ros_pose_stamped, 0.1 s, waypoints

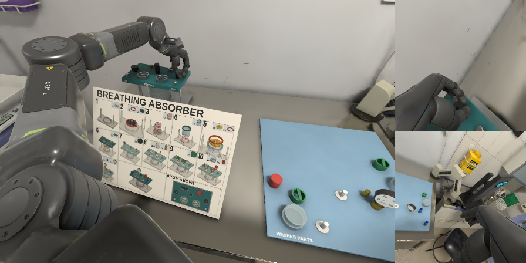R 365 -388 483, 0 0 -100, 100 0 0, 96, tips 15 -12 123, 21 106 124, 4 106 125, -13 107 122, -28 104 102. L 545 577 166, 0 0 -100, -100 -5 0, 10, tips 22 -36 122, 23 -56 122, 6 -66 124, -10 -43 56, -22 -42 51. Base. Head 41 45. Camera 53 52 550, 53 47 -71, 66 -75 0
right_pose: {position: {x: 0.3650, y: -0.3883, z: 0.4828}, orientation: {x: -0.707, y: -0.707, z: -0.001, w: 0.001}}
right_gripper: {position: 0.0960}
right_thumb: {thumb_x: 0.0150, thumb_y: -0.0121, thumb_z: 0.1231}
right_index: {index_x: 0.0211, index_y: 0.1057, index_z: 0.1242}
right_middle: {middle_x: 0.0040, middle_y: 0.1063, middle_z: 0.1253}
right_ring: {ring_x: -0.0125, ring_y: 0.1067, ring_z: 0.1216}
right_little: {little_x: -0.0281, little_y: 0.1044, little_z: 0.1022}
left_pose: {position: {x: 0.5454, y: 0.5766, z: 0.1664}, orientation: {x: -0.724, y: 0.690, z: 0.000, w: 0.002}}
left_gripper: {position: 0.0099}
left_thumb: {thumb_x: 0.0220, thumb_y: -0.0358, thumb_z: 0.1225}
left_index: {index_x: 0.0230, index_y: -0.0559, index_z: 0.1224}
left_middle: {middle_x: 0.0057, middle_y: -0.0656, middle_z: 0.1239}
left_ring: {ring_x: -0.0100, ring_y: -0.0425, ring_z: 0.0561}
left_little: {little_x: -0.0217, little_y: -0.0417, little_z: 0.0509}
base: {forward: 0.0000, left: 0.0000, turn_left: 0.000}
head: {pan: 0.720, tilt: 0.787}

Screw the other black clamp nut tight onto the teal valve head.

right_pose: {position: {x: 0.3651, y: -0.3884, z: 0.4827}, orientation: {x: -0.707, y: -0.707, z: 0.000, w: 0.001}}
right_thumb: {thumb_x: 0.0149, thumb_y: -0.0120, thumb_z: 0.1231}
left_pose: {position: {x: 0.5449, y: 0.5811, z: 0.1674}, orientation: {x: -0.728, y: 0.686, z: 0.001, w: 0.001}}
left_gripper: {position: 0.0005}
left_thumb: {thumb_x: 0.0207, thumb_y: -0.0698, thumb_z: 0.1055}
left_index: {index_x: 0.0211, index_y: -0.0438, index_z: 0.1184}
left_middle: {middle_x: 0.0048, middle_y: -0.0457, middle_z: 0.1159}
left_ring: {ring_x: -0.0102, ring_y: -0.0428, ring_z: 0.0560}
left_little: {little_x: -0.0213, little_y: -0.0417, little_z: 0.0508}
base: {forward: 0.0001, left: 0.0004, turn_left: 0.000}
